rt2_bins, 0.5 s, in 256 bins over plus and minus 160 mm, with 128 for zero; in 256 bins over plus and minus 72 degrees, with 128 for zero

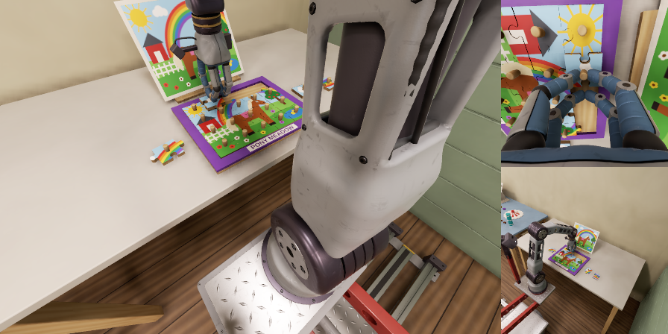R 746 -64 46, 3 0 -100, 100 -3 3, 7, tips 18 -12 147, 18 11 147, -18 6 146, -18 -6 146. Base. Camera 302 146 328, 49 -36 -79, -59 -81 0

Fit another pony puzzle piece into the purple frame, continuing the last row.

0 128 128 123 128 128 128 255 128 128 128 128 128 128 128 128 128 128 128 128 128 128 128
